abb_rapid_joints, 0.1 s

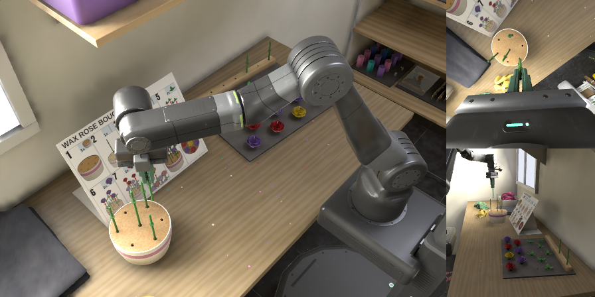R joints -57 44 51 0 85 97, 453 484 1143, 0 0 -100, -64 -77 0, 5. Torso joints 525. Base. Camera -121 824 1988, 45 -47 -76, -72 -69 0
MoveAbsJ [-57.0,44.1,51.1,-0.2,84.7,96.8], vmax, fine, tool0;
g_MoveTo 5.1;
Set_torso [525.3];
Set_base [0.0,0.0,0.0];

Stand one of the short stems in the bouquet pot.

MoveAbsJ [-58.4,49.8,44.2,0.2,85.9,99.1], vmax, fine, tool0;
g_MoveTo 4.3;
Set_base [0.1,0.0,0.0];
